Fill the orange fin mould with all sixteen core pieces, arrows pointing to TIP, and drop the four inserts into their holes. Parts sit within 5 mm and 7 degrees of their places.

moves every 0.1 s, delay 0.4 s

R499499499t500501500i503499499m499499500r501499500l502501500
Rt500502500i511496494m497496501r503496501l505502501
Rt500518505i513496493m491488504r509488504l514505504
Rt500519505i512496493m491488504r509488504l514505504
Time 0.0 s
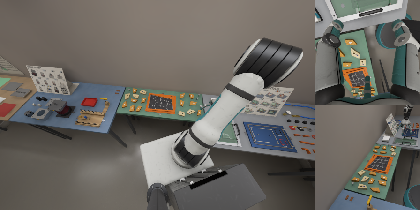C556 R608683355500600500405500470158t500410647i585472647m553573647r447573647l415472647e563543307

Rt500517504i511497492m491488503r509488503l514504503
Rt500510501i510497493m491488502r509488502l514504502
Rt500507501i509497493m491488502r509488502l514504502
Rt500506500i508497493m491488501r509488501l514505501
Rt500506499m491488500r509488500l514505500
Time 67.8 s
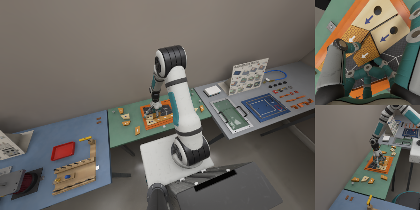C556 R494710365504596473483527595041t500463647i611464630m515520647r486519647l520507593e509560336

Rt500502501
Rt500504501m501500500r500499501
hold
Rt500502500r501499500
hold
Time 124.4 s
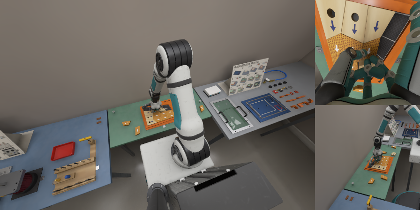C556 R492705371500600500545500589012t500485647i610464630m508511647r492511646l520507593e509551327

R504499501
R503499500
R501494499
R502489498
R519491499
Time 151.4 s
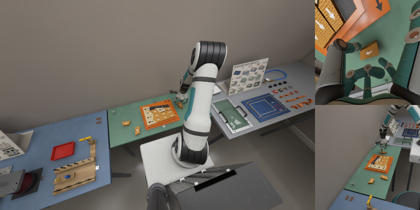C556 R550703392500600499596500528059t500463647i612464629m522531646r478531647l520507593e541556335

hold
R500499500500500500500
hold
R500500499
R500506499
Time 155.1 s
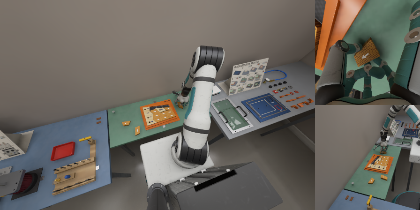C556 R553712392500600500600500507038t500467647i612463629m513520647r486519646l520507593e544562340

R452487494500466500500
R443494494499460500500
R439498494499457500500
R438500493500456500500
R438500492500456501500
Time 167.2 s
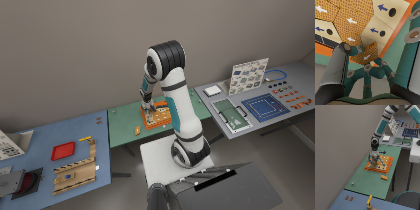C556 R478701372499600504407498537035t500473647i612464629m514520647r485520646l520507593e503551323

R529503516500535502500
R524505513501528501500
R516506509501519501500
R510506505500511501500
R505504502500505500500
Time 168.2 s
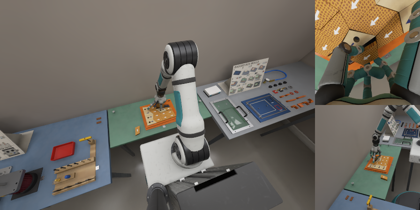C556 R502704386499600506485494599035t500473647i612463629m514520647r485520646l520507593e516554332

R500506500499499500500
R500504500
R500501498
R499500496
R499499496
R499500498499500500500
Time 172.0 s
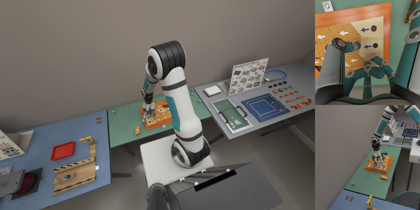C556 R478702359502599489423509564042t500461646i612463629m515519646r486520647l520507593e504551324

R471504461503472502500
R477505469503477502500
R484507479501484501500
R491507487500491501500
R497504494500496501500
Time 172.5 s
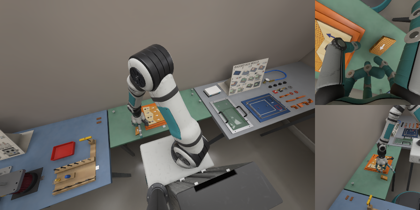C556 R458703333501600498400501502042t500461646i612463629m515519646r486520647l520507593e490547307

hold
hold
R501499500
R501501500
R501507500
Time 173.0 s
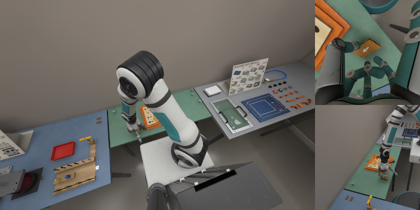C556 R452706327500600500401500485042t500461646i612463629m515519646r486520647l520507593e486549304

R501514500
R501515500
R503512500
R503507500
hold
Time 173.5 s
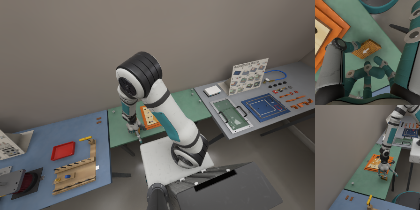C556 R452709327500600500401500485042t500461646i612463629m515519646r486520647l520507593e483551306

hold
hold
Rt500511500
hold
Rt500508500
Rt500504500
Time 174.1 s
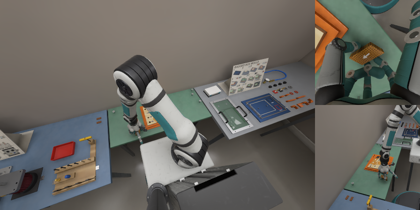C556 R453713327500600500401500486042t500461646i612463629m515519646r486520647l520507593e481554308

Rt500505499
Rt500507499r500499499
Rt500508498r500498499
Rm499497500r500496498
Rt500506497m499495499r500495498
Rm499494499r500493498
hold
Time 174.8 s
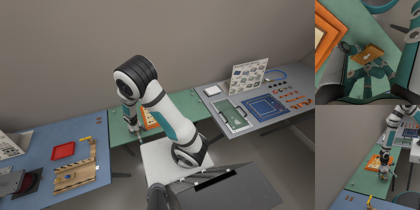C556 R453713327500600500401500485037t500472647i612463629m515521647r486521647l520507593e481554308

hold
R501493499
R502485500500501500500
R507476505500504500500
R513472512501509500500
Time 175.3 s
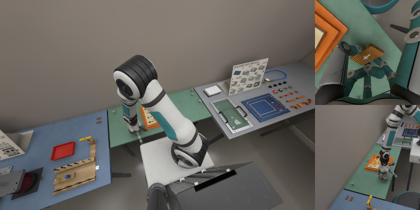C556 R453713327500600500401500485036t500472647i612463629m514521647r485520647l520507593e481554308

R524478521500516500500
R533487530500522500500
R539494537500527500500
R542498539500529500500
R543499539500529500500
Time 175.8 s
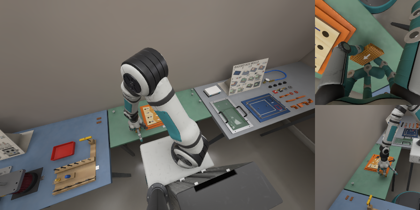C556 R458702333500600500400500499036t500472647i612463629m514521648r485520647l520507593e491546306

R543499539501529500500
R543500539501529499500
R542500540500529499500
R542499540500529500500
R543499540501529500500
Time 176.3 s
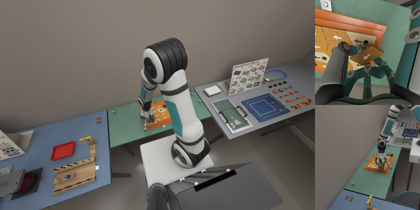C556 R478700351499600499411499546036t500472647i612463629m514521648r485520647l520507593e502545314

R543500539501529499500
R541502537500528499500
R535503533500524500500
R529505526500519500500
R520506517501513499500
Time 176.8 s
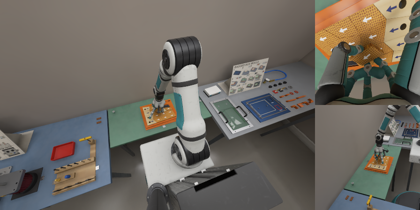C556 R501700373499600500448500586036t500472647i612463629m514521648r485520647l520507593e515548325

R512506510501508499500
R505503504
R502500501500501500500
hold
R500500499
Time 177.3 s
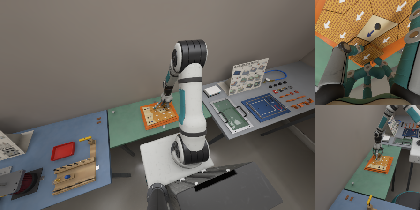C556 R516703387499600500483500599036t500472647i612463629m514521648r485520647l520507593e523554333

hold
hold
R500499499
hold
hold
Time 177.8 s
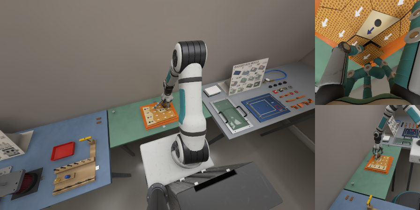C556 R517704388499600500485500599036t500472647i612463629m514521648r485520647l520507593e524555335

hold
R501503499501500501500
R501506499501500502500
R501507499500499502500
R501505499
R500503498
R499501497
R499501499495500499500
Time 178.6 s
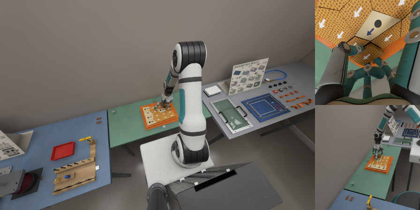C556 R517706388498600500485499599036t500472647i612463629m514521648r485520647l520507593e524556335

R500501502489500498500
R500502504486500498500
R500503503487500498500
R501501501492501499500
hold
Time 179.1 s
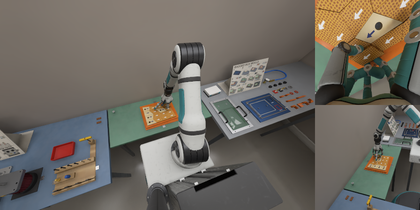C556 R516708388499600492484507598036t500472647i612463629m514521648r485520647l520507593e524559339

Rt500500499m501499499r501500500
Rm502499498r502499500
R500500500t500488500m503500499r503499500
Rt500489499m503499498r502498499
Rt500489499m501499500r501498499
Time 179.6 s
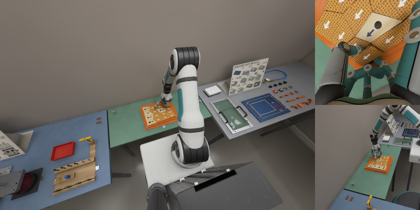C556 R516709388500598480485520597036t500471647i612463629m514520648r485520647l520507593e523564342

Rt500494500m499500500r500499499
Rt500499501m498500501r499500500
Rr498501501
Rt500502500
Rm499500500
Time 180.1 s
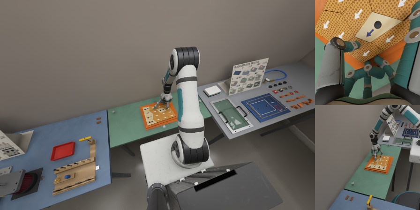C556 R516709388500598480485520597045t500457646i612463629m517520646r487518646l520507593e523564343

Rt500501500
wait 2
R501491499
R502483499
R509483500501499500500
R519487502
R536492504502498501500
R551496507504497501500
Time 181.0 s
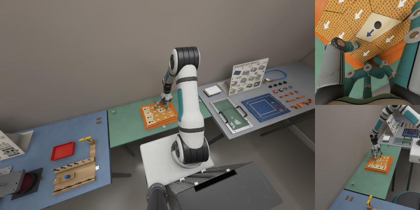C556 R516707388500598480485520597044t500459647i612463629m515520647r486519647l520507593e523563342

R560498508504497500500
R564499508504497500500
R565499508505497500500
R565499508505497500500
R564500508504497500500
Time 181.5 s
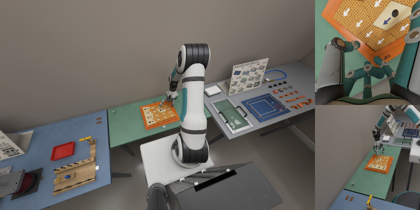C556 R534702391500599484481516597044t500459647i612463629m515520647r486519647l520507593e535559339

R564500508505496500500
R564500508505496500500
R561501507504497499500
R553503506504498499500
R543505505504498499500
